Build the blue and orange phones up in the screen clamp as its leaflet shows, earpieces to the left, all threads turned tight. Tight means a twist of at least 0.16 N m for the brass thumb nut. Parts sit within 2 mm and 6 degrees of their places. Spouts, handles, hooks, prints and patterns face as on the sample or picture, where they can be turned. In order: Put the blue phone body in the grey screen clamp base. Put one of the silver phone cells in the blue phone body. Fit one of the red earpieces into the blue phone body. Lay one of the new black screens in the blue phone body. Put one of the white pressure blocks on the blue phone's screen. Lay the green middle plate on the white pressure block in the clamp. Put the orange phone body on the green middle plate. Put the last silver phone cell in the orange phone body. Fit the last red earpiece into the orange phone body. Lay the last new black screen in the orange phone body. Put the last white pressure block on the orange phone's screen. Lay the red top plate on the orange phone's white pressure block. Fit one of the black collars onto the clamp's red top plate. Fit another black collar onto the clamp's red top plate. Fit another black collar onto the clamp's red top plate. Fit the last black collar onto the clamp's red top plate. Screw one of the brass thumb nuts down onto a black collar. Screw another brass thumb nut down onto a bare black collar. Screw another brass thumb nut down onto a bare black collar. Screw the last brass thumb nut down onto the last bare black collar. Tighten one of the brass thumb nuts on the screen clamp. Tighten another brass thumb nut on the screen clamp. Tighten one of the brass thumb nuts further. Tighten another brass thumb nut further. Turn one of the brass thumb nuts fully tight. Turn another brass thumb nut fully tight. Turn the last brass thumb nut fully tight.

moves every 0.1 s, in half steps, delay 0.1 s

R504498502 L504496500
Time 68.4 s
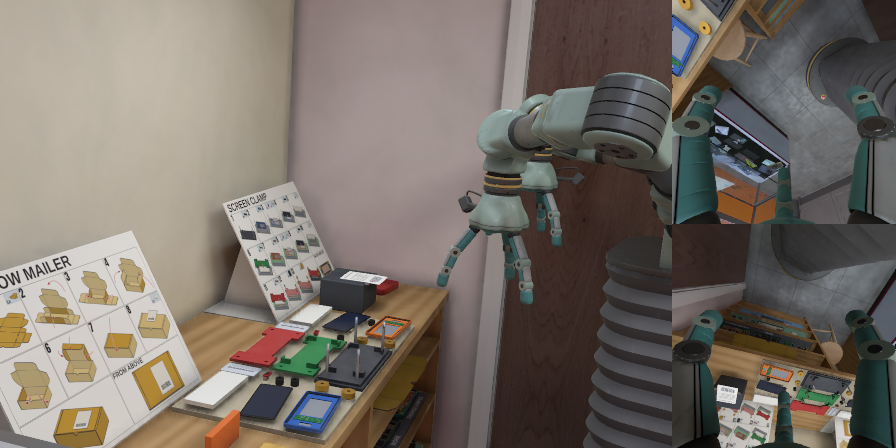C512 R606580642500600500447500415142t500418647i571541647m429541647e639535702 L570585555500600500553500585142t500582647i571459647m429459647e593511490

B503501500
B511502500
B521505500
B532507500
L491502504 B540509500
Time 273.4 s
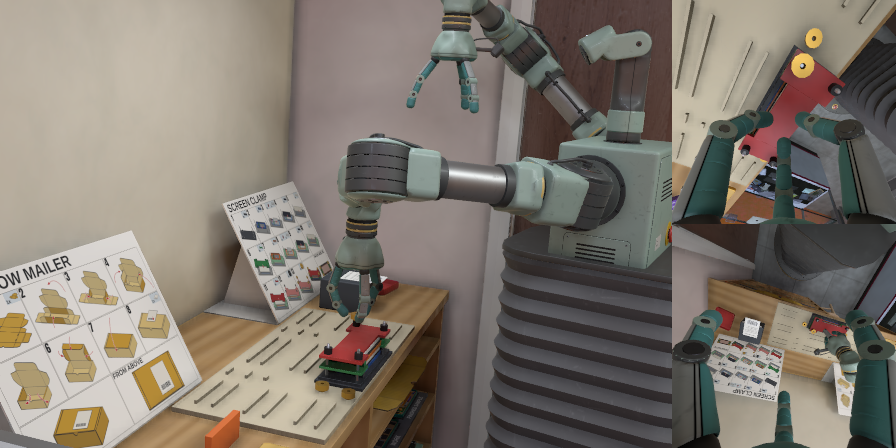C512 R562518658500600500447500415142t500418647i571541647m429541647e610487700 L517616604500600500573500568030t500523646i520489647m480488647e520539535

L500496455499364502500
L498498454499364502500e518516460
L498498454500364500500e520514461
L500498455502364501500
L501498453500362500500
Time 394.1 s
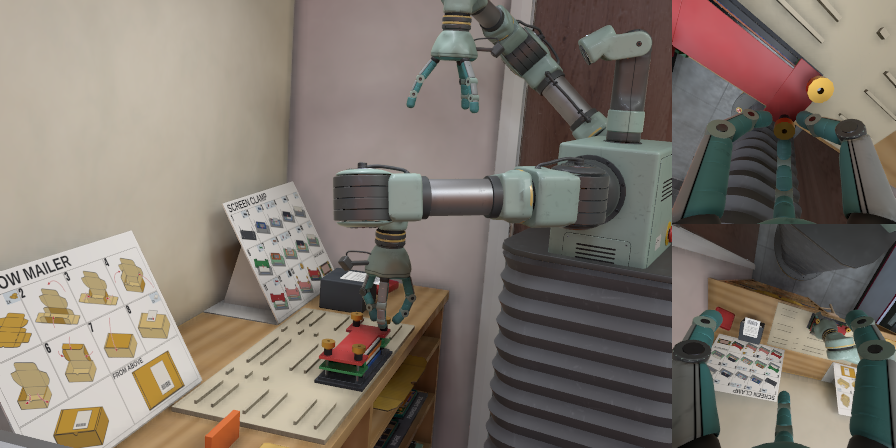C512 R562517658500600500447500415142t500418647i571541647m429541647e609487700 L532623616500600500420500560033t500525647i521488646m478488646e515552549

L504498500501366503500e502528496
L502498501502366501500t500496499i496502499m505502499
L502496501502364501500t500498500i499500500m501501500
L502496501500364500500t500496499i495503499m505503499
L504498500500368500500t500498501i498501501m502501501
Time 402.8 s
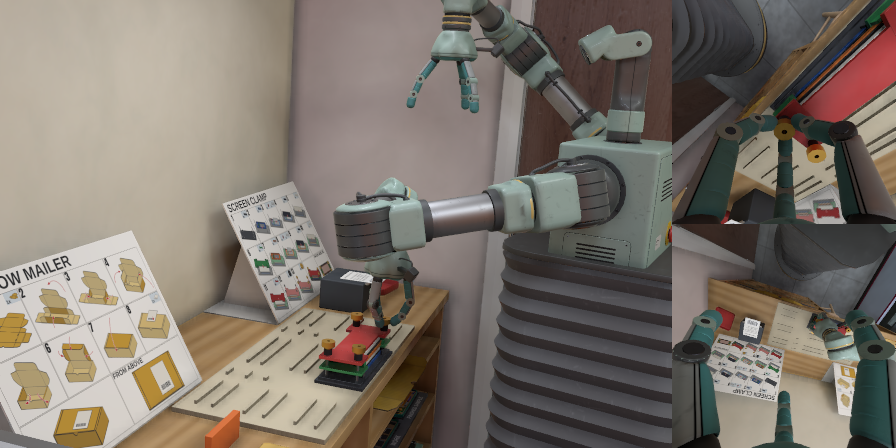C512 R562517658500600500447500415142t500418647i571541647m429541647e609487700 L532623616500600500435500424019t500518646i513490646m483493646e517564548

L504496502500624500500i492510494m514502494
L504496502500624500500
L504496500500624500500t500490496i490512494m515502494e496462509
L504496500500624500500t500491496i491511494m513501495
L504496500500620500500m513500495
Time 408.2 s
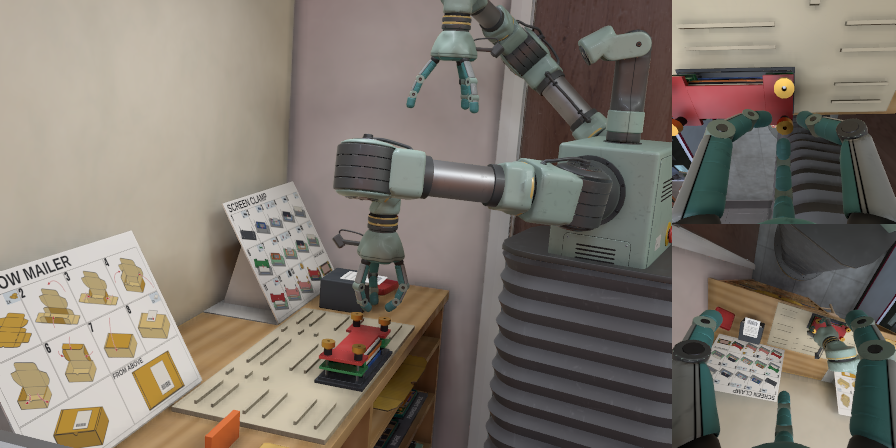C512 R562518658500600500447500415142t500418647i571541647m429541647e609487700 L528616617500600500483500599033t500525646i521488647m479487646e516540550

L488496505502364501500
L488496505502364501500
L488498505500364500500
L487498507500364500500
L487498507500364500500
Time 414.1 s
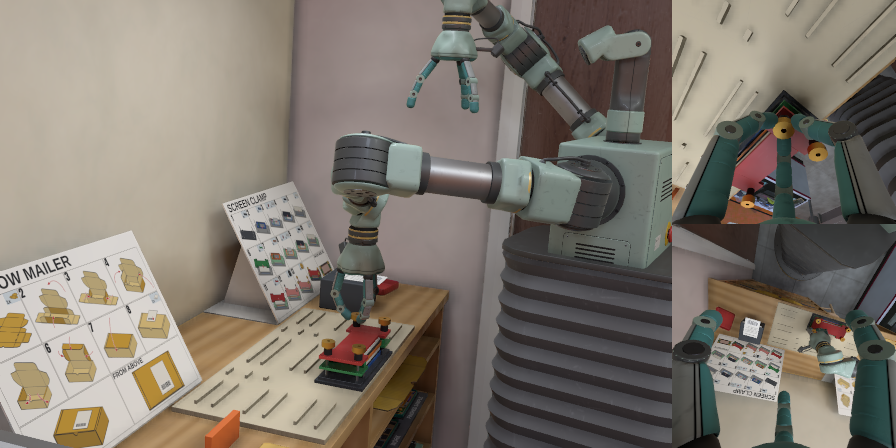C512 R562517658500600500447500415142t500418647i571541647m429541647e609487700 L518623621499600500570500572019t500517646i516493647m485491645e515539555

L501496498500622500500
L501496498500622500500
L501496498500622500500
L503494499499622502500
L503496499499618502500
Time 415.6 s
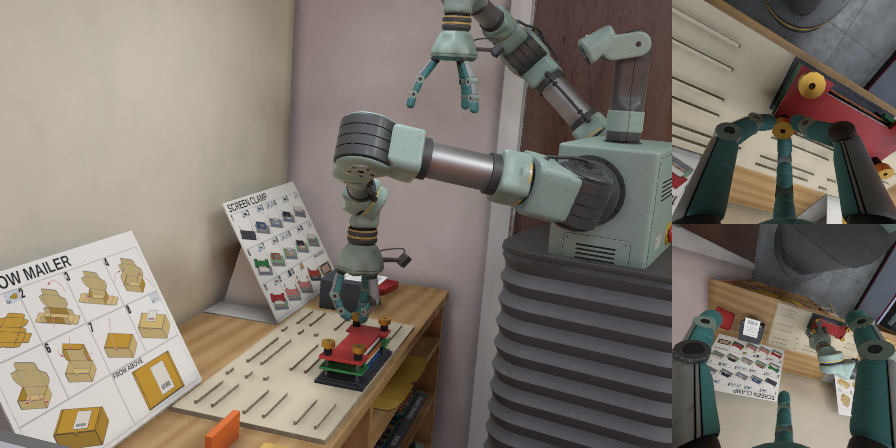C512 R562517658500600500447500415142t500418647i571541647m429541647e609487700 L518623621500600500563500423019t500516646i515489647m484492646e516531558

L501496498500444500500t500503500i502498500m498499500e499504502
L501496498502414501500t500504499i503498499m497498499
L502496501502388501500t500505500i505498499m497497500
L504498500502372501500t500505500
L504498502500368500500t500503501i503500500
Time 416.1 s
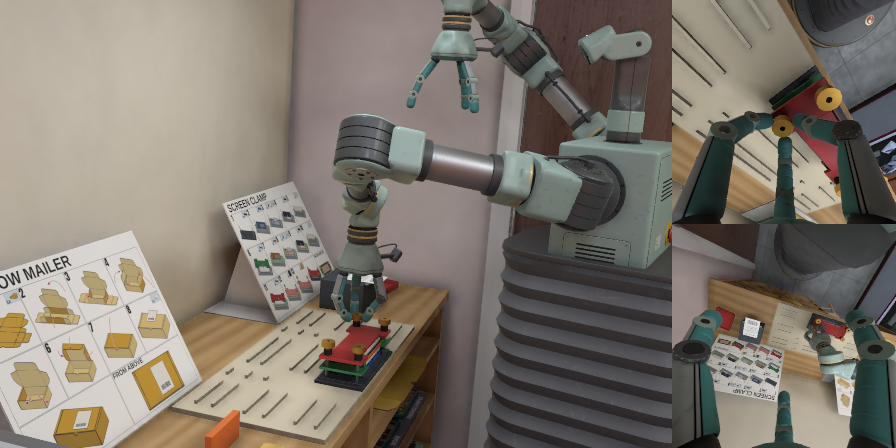C512 R562517658500600500447500415142t500418647i571541647m429541647e609487700 L518623620500600500589500455026t500520646i518487647m481491646e516533557

L502498501500366500500t500502501m499499501
L503498499500366500500i500501500m499499501
L503498499502366501500
L504496500502366501500
L504496502500366500500
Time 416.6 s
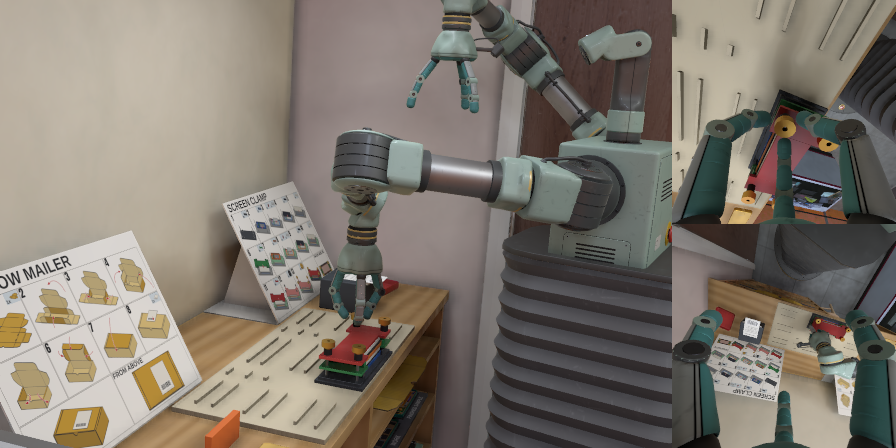C512 R562518658500600500447500415142t500418647i571541647m429541647e609487700 L518623620500600500577500563033t500525647i522487647m479488647e515538555

L504496502500366500500
L502498501500366500500e498520499
L503498499501366503500
L503498499499366502500
L504498500500366500500
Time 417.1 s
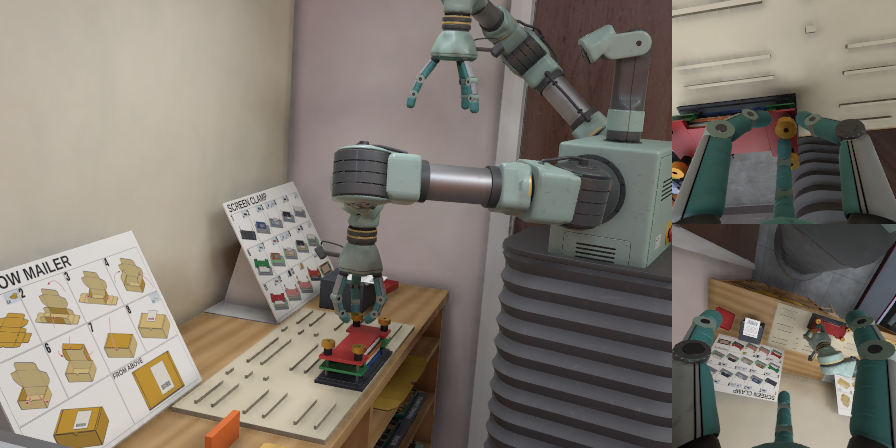C512 R562517658500600500447500415142t500418647i571541647m429541647e609487701 L518623620500600500493500600033t500525647i522487646m478488647e515543553

L504498502502366501500
L504496502502366501500
L504496502500366500500
L503496499500366500500
L503498499500366500500
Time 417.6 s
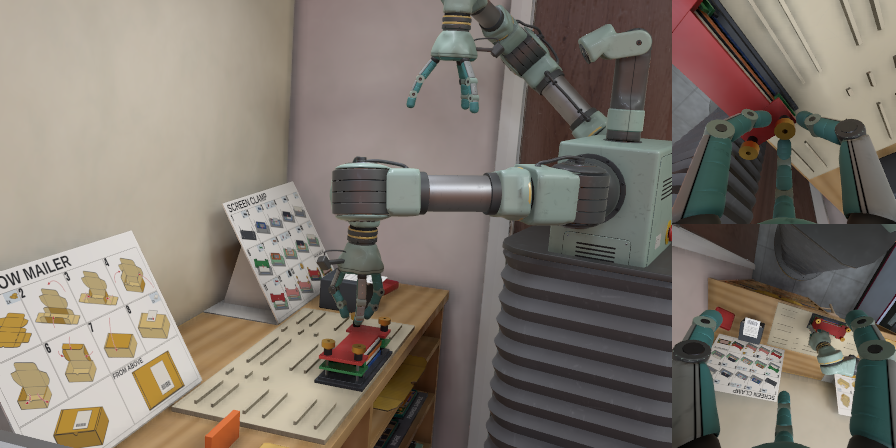C512 R562517658500600500447500415142t500418647i571541647m429541647e609487701 L518623621500600500406500533033t500525647i522487646m478488647e515550552

L503498499501366503500t500499500m501500500
L504498502502366501500t500496498i496503498m505503498e502528501
L504498502500368500500t500499500i498501500m501500500
L504498502500368500500t500497499i496503499m505502498
L504496502500370500500t500494498i493504497m508504497
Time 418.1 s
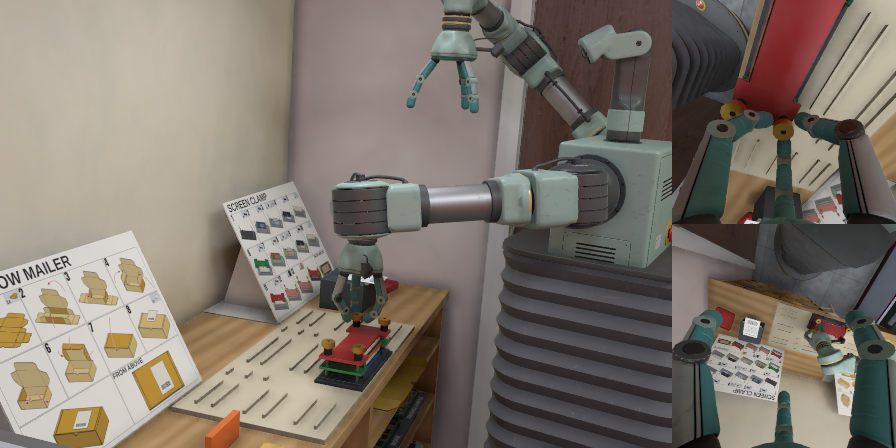C512 R562518658500600500447500415142t500418647i571541647m429541647e609487701 L518623620500600500425500434028t500522646i519489646m481489646e515557551

L504496502502388501500t500490497i489506495m512507495
L503496499500416500500t500492497i490506495m511507495
L503496499500456500500t500496498i492502497m507506496
L503496499500490500500
L503496499500524500500t500496498i489500496m507509495
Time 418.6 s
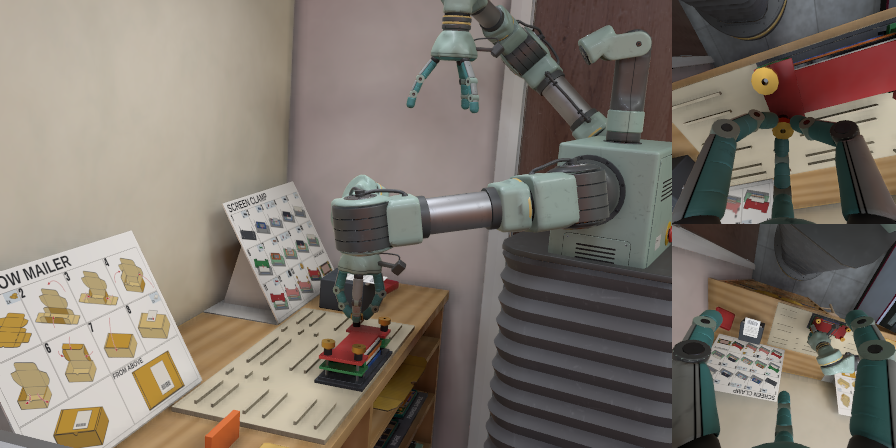C512 R562517658500600500447500415142t500418647i571541647m429541647e609487700 L518623621500600500493500400019t500517644i517494644m486488645e516563550

L503496499499554502500t500495498i488500496m508510495
L503496499499588502500
L503496499500616500500i490502496
L500496500500632500500m511506494
L502498501498638499500i494506496m513503494
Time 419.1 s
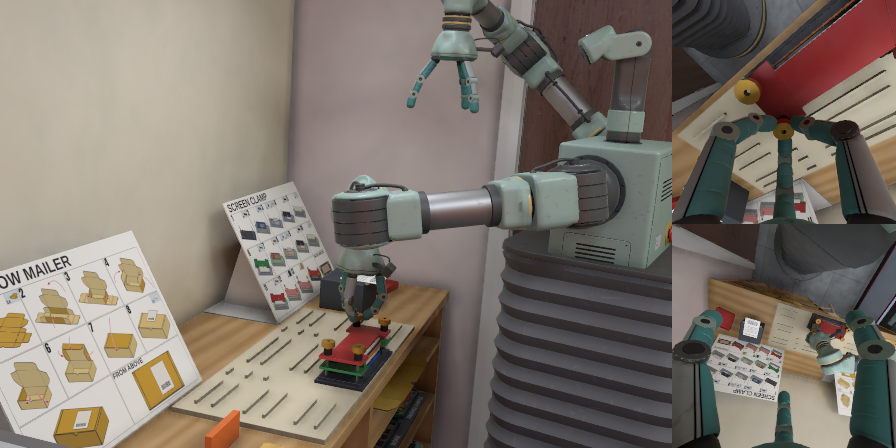C512 R562517658500600500447500415142t500418647i571541647m429541647e609487700 L518623621499600500456500410019t500517644i514490644m483492645e516559550

L503498499498638499500i495509496m513500495e496464509
L505496498498638499500i496513495m514497495
L505496498500638500500i497514496m514495496
L505496498500640500500m515494495
L504496496500640500500i497515495m515493495
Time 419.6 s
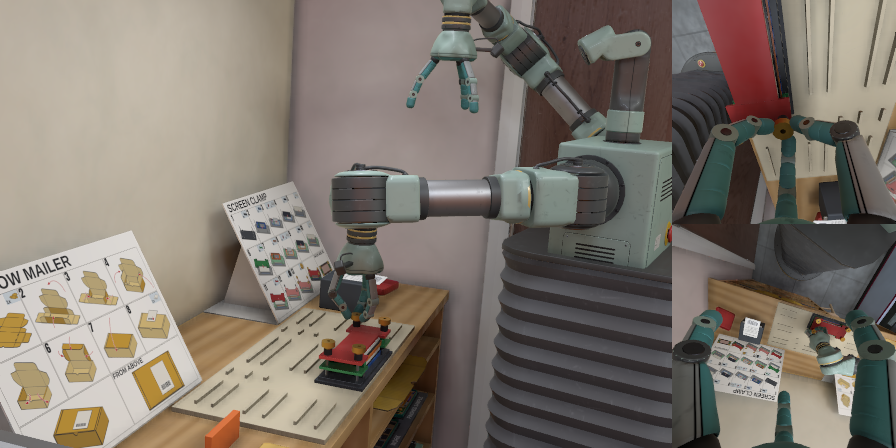C512 R562518658500600500447500415142t500418647i571541647m429541647e609487700 L518623621500600500400500506019t500516644i512487644m482497644e515552552

L504498497497636501500i498515495
L504498497497616501500i496508496m514500494
L503498499500588500500i495505498m510505496
L504498500500552500500t500493497i494500499m507508497
Li495499499m506510496
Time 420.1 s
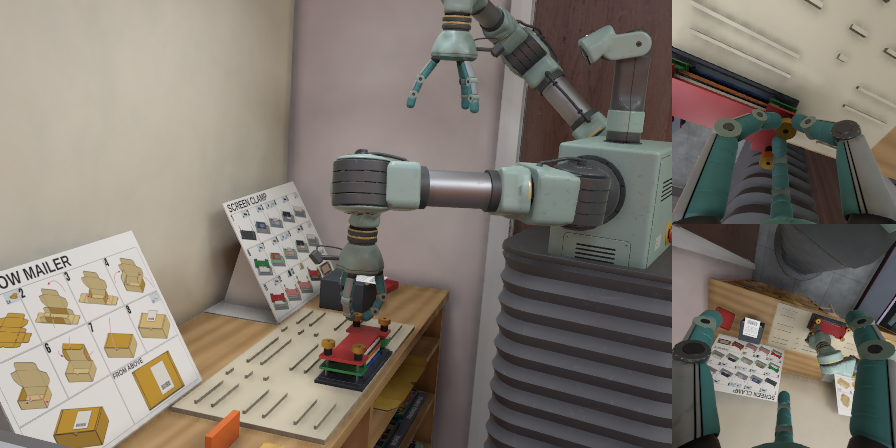C512 R562517658500600500447500415142t500418647i571541647m429541647e609487700 L518623620499600500448500585019t500518645i515497643m488486644e515546553

hold
Li497500499m505511496
hold
Lt500494497i498500499m504509497
L506498501500492500500t500498499i499500500m501503499
L505498503500482500500t500501500i501500500m500499500
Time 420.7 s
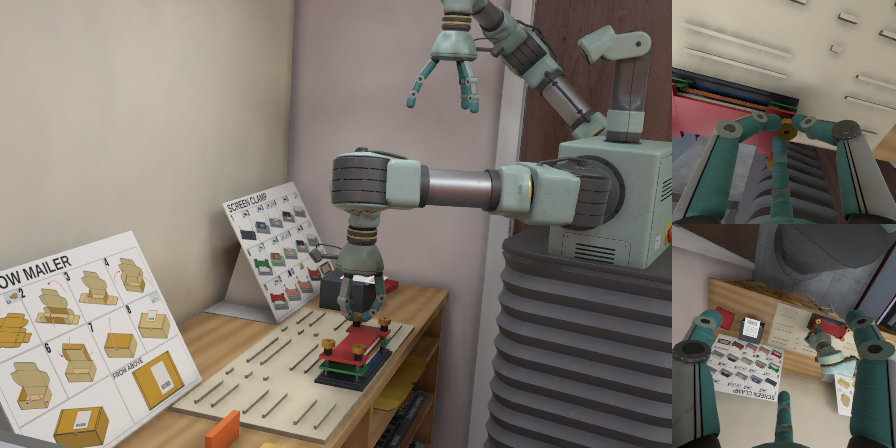C512 R562517658500600500447500415142t500418647i571541647m429541647e609487701 L518623620499600500457500590018t500519645i514496643m488486644e515546553

L505498503500466500500t500502500i502499500m498499500
L505500503500450500500t500502500i502498500
L504500502500426500500e499512502
L503498499500408500500m499500500
L503496499500412500500
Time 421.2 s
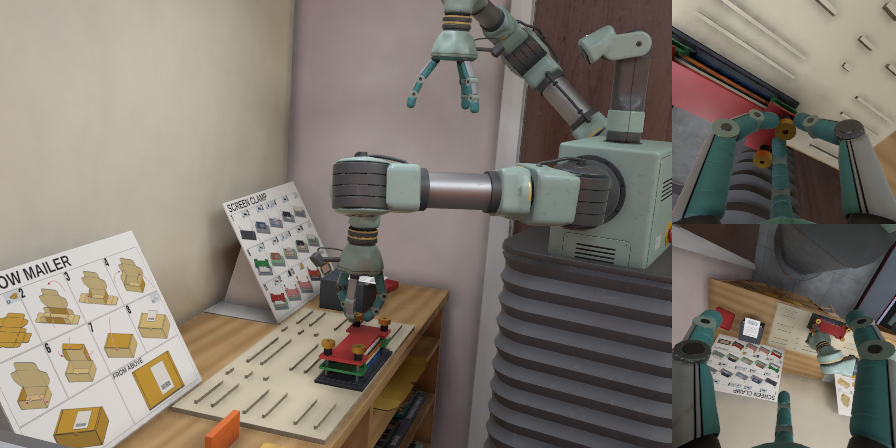C512 R562517658500600500447500415142t500418647i571541647m429541647e609487701 L518624621499600500427500568024t500521645i517494644m486485644e515548553

L504498500502430501500t500499501i500496503m497505502
L504498502502458501500t500498501i500497503m498506502
Li499498502m495503501
Lt500496501i497501501
Lt500496500i496502500
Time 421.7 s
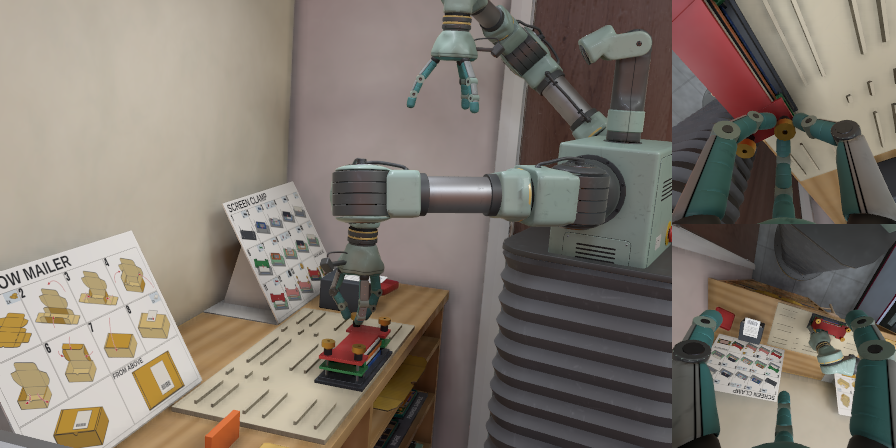C512 R562517658500600500447500415142t500418647i571541647m429541647e609487701 L518624621499600500406499533024t500520646i516491646m482489646e515550552

Lt500501500i496502500
Lt500498499i498501499m501501500
Lt500494498i494503497m506503498
Lm506504498
Li494503497
L504496500500502500500t500494497i493505496m505503497
L504496500500514500500t500493497i491505495m507504497
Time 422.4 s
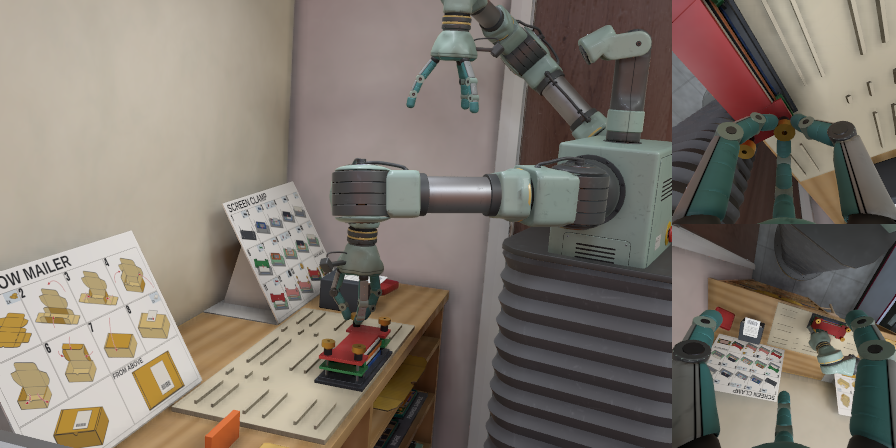C512 R562517658500600500447500415142t500418647i571541647m429541647e609487701 L518624621499600500406499533020t500517647i514492646m483490646e515550552

L504496502498528499500t500492496i490506494m508505496
L505496503498548499500i491505496m508504497
L505496503500564500500t500491496i491507495m509504496
L508496502500576500500t500490495i490508494m511504495
L508496502500578500500t500489495i490511493m514503494
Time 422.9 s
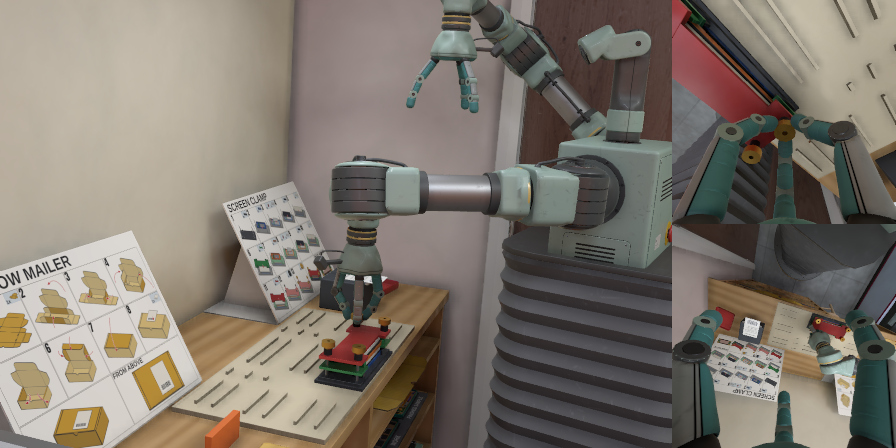C512 R561518658500600500447500415142t500418647i571541647m429541647e609487701 L518624621500600500417500556019t500518646i512490646m482492645e515549552

L506496501500578500500m514501495
L505496498500578500500i491513493m513499495
L504496500500580500500t500488495i492515493m510501496
L505496498500578500500
L506496501498566499500i495517493
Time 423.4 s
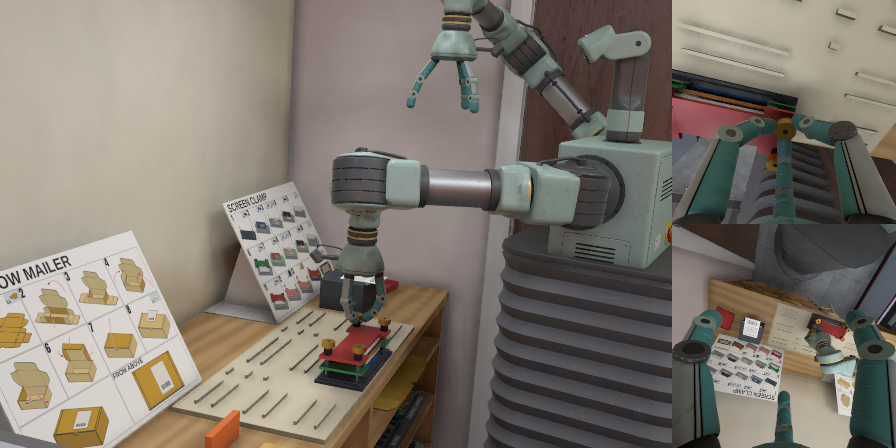C512 R562517658500600500447500415142t500418647i571541647m429541647e609487701 L518624621500600500464500593018t500518647i510488646m484492645e515545553

L507496499499550502500
L506496501499530502500t500487494i496518494
hold
Lm509501497
hold
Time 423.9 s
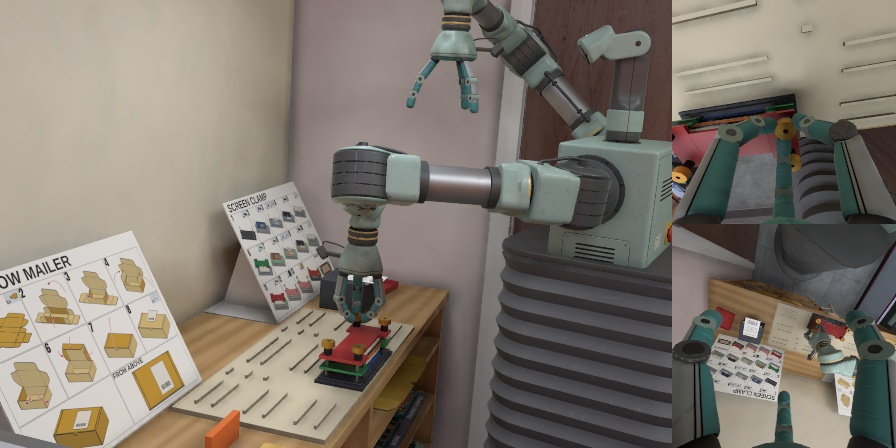C512 R561517658500600500447500415142t500418647i571541647m429541647e609487701 L518624621499600500498500600018t500519647i511489646m485491645e515543553

hold
Lt500493497i496506497m504500498
Lt500501500i499500500m500500499
L507494499t500502500i502500500m499499500
L507492499498500499500t500503500i503500500m498499500
L505482498500490500500t500503499i504500499m496498500
L504472500500474500500t500504500i507498500m495497501
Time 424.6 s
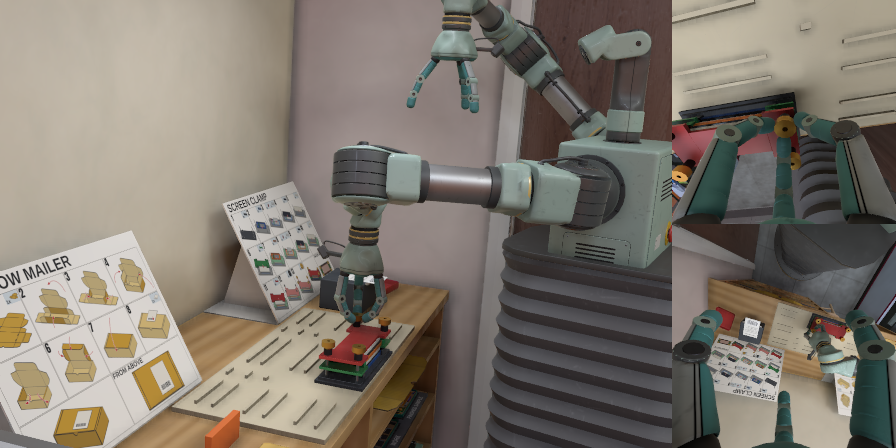C512 R562517658500600500447500415142t500418647i571541647m429541647e609487701 L519623620499600500499500600023t500522648i513487646m484490645e515543553

L510464498500436500500t500503499i508499500m497498501e502488496
L518466496500400500500t500501500i506500501
L523474494500376500500m499500501
L523480494502368501500i501501500m499500501
L523488494500364500500i501501500
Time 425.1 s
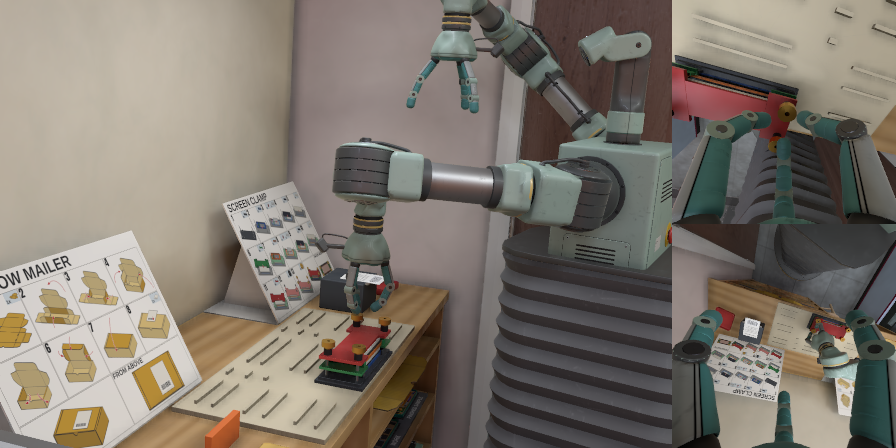C512 R562518658500600500447500415142t500418647i571541647m429541647e610488700 L521617620500600500447500585033t500525647i521486646m479488646e515542552

L523492494500364500500
L523496494500364500500
L523498494500364500500
L523498494500362500500
L523500494500362500500e501528498
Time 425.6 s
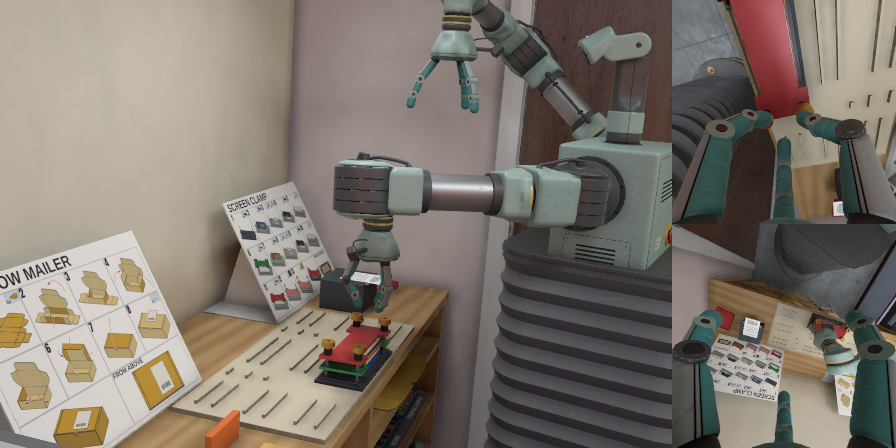C512 R562517658500600500447500415142t500418647i571541647m429541647e610488700 L526616618500600500400500494034t500525647i521487646m479488646e515549549

L523502494502364501500
L523504494502366501500
L523508494500372500500
L521514495500386500500
L515524496500420500500
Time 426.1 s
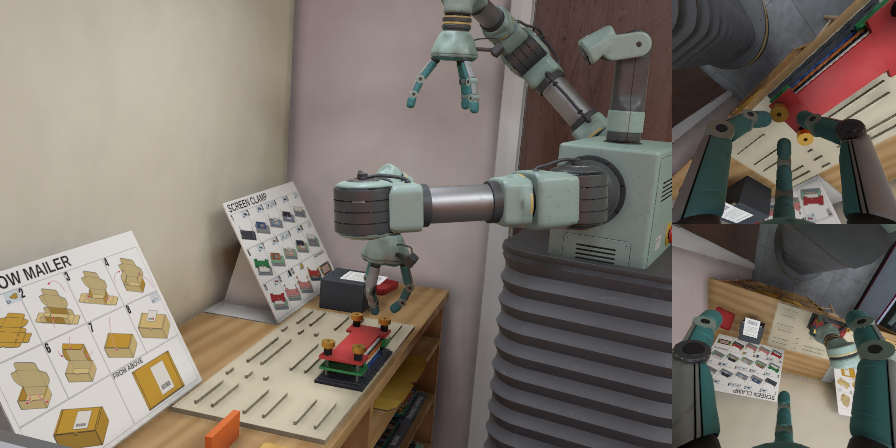C512 R562517658500600500447500415142t500418647i571541647m429541647e609487700 L530617617500600500457500410034t500525647i521487646m479488646e516556548

L507532499500458500500
L504528500500484500500
L502518501t500495500i497502500m503502500
Lt500494500i496502500m504502500
Lt500494500i496503500m504502500
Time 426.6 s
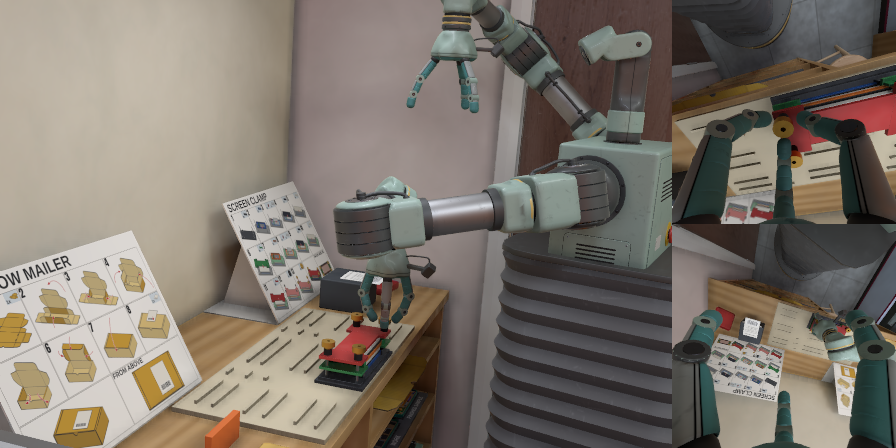C512 R562517658500600500447500415142t500418647i571541647m429541647e609487700 L532623616500600500493500400032t500524647i521488646m479488647e517563548

L504498500t500494500i496503500m504502500
Lt500494500i496503500m504502500
Lt500500499i499500500m504502500
Lt500497498i498501499m501501499
Lt500493497i493504497m506504497
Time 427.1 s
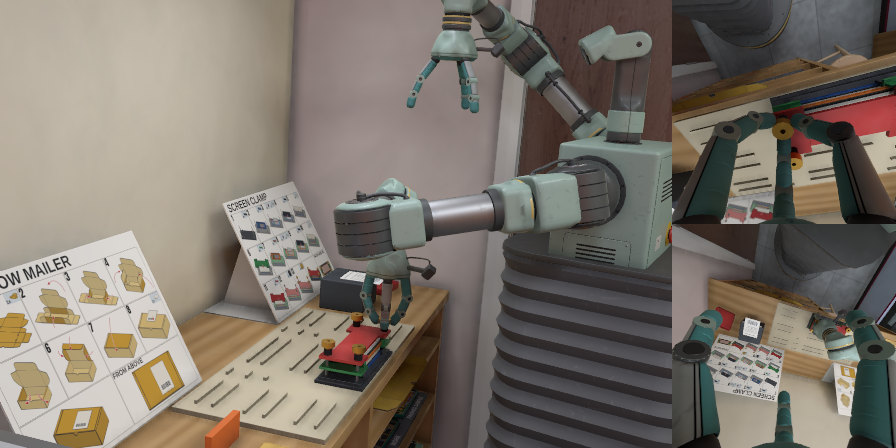C512 R562517658500600500447500415142t500418647i571541647m429541647e609487700 L532624616500600500493500400022t500518647i517490647m484491647e517563548

Lt500489496i488507494m511506494
Lt500490496i490506495m510505495
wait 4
L503496504
hold
hold
L503498504500522500500t500489495i488507494m512507494
L503498504500546500500t500488495i486508493m513508493
L501496503500578500500
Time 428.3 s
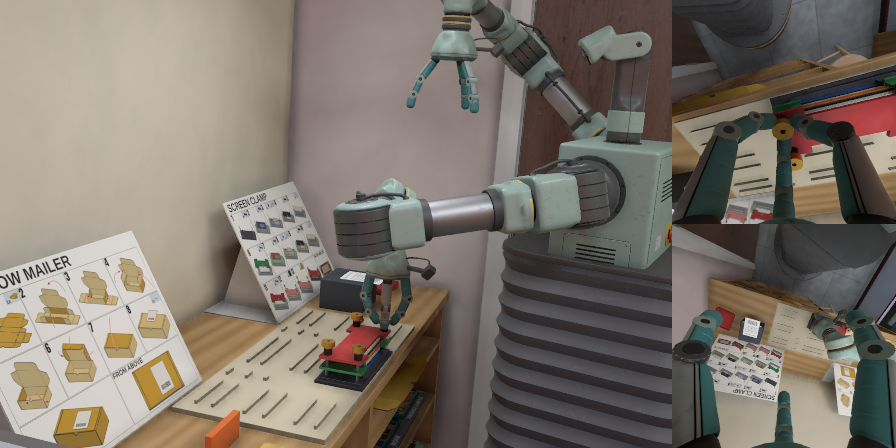C512 R562517658500600500447500415142t500418647i571541647m429541647e609487700 L532624616500600500492500400019t500517647i516491646m485491646e517563548

L501496503499600502500i487508493m513506493
L503496504500616500500
L503498504500620500500e495464506
L503498504500622500500
L504496502500622500500
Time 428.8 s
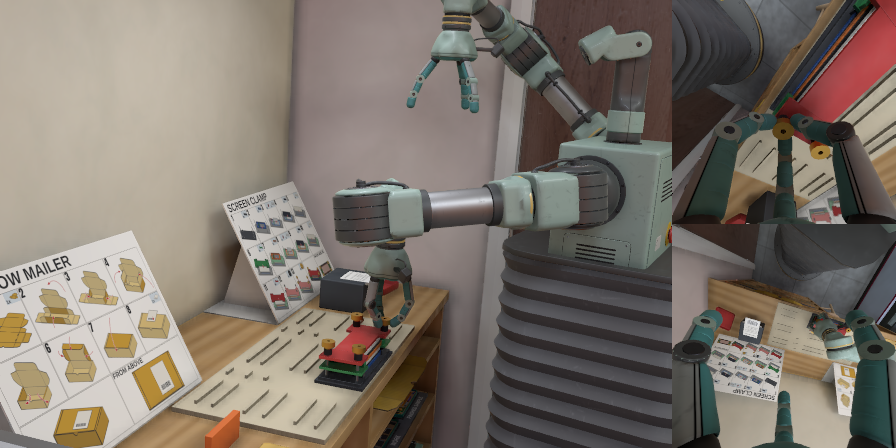C512 R562517658500600500447500415142t500418647i571541647m429541647e609487700 L532624616500600500424500435018t500517647i515491646m485493646e516558549

L505496503500622500500
L505496503500620500500i488511493m514504494
L506496501500620500500t500489495i490511494m513502495
L504496500500616500500t500488494i489512492m514502494
L504496500500600500500t500490495i490511493m512500495
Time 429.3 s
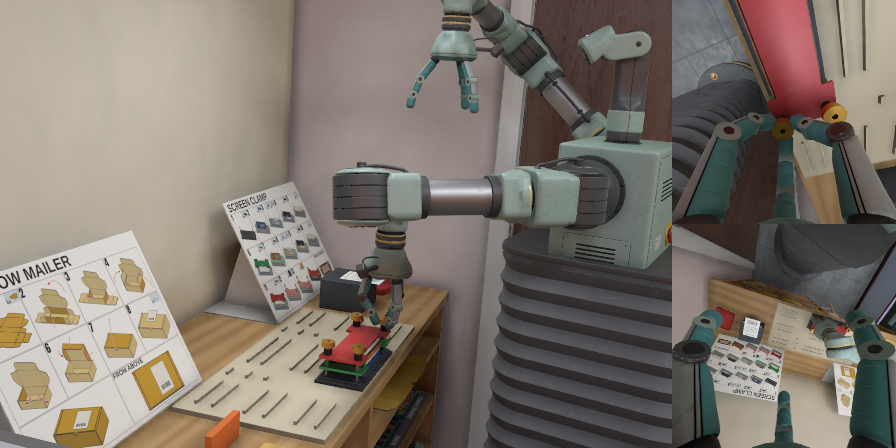C512 R561518658500600500447500415142t500418647i571541647m429541647e609487701 L532624617500600500403500524018t500516647i515489646m485494646e515551550

L504496500500576500500t500489495i489512493m514501494e499474506
L504496500500544500500t500489495i489514493m515501494
hold
Li490515492m515500494
hold
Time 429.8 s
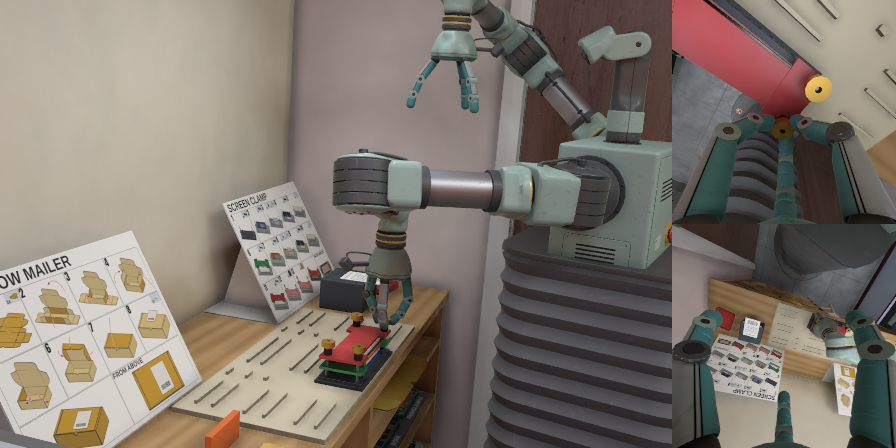C512 R562517658500600500447500415142t500418647i571541647m429541647e609487700 L532624617500600500428500570018t500516647i515489647m485494646e515546551

hold
Li490515492m515499494
hold
L504496497
Li490516492m516498494
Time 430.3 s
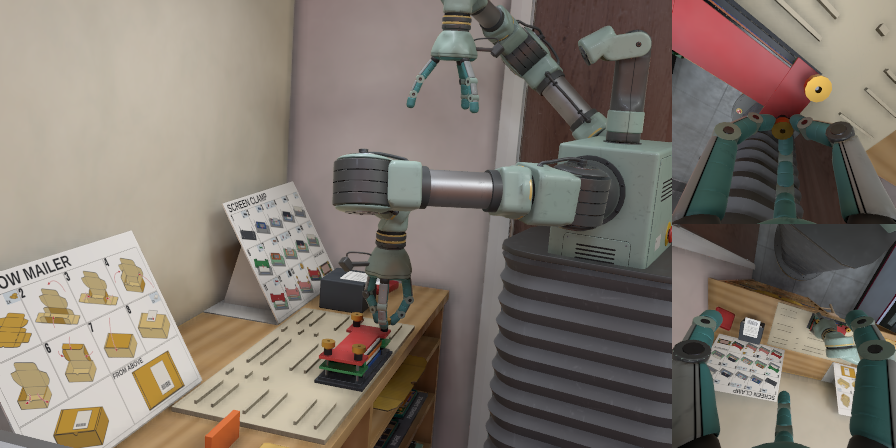C512 R562517658500600500447500415142t500418647i571541647m429541647e609487700 L532624617500600500428500569018t500516647i515489646m485494646e515546551

hold
hold
L504496497499526502500
L504496497499554502500
L504496496498592499500
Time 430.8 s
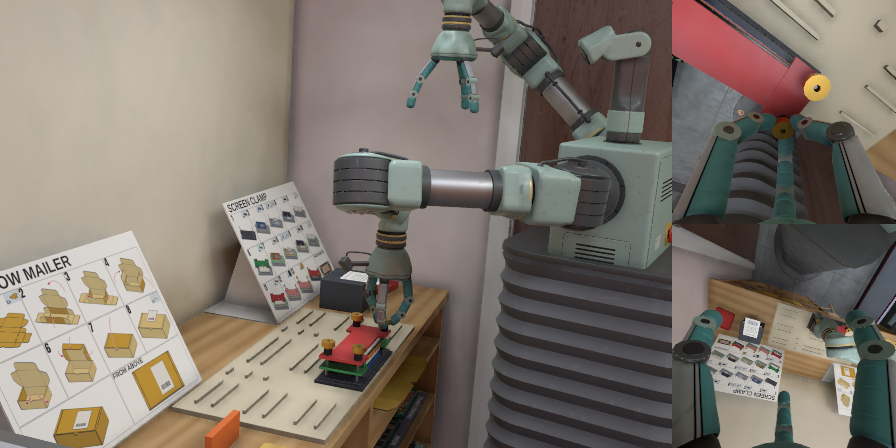C512 R562517658500600500447500415142t500418647i571541647m429541647e609487700 L532624617499600500434499575018t500516647i516490646m485493646e515546551

L504496496498618499500
L504496496498634499500
L503496495500638500500
L503496495500640500500
L504498497500638500500i491516492m512501494e502468514
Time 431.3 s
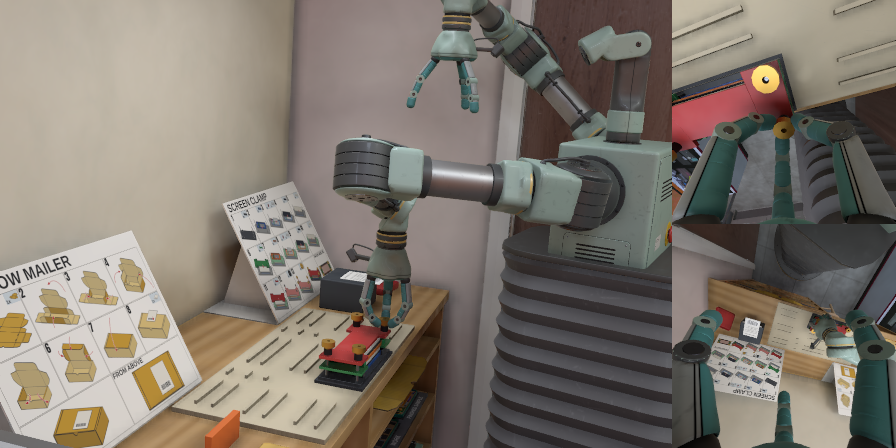C512 R562517658500600500447500415142t500418647i571541647m429541647e609487700 L532624616500600500521500598019t500518647i515490646m488489646e515541552

L505498498497616501500t500486494m511503495
L504498497497588501500i489510493m513504494
L504498497498552499500m508507496
Lm507508496
hold
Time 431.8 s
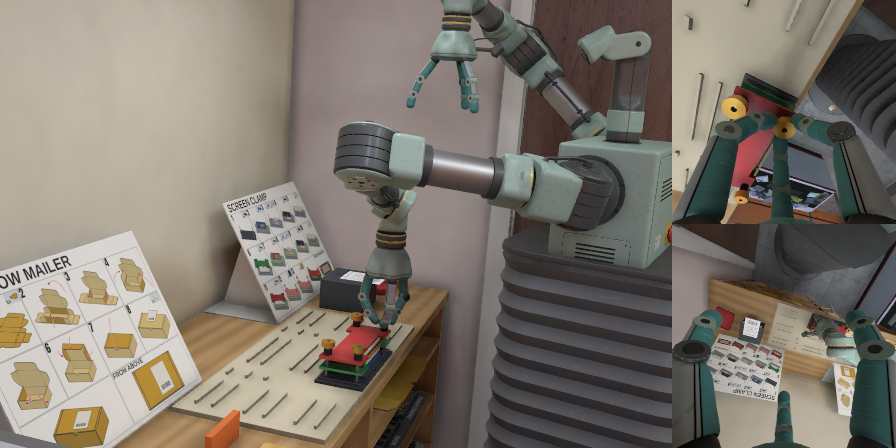C512 R562518658500600500447500415142t500418647i571541647m429541647e609487700 L532624616500600500580500559018t500518647i516492646m489489645e516535554

hold
L505498498500516500500
L505498498500532500500m507507495
L505498498500554500500
L505498498497570501500
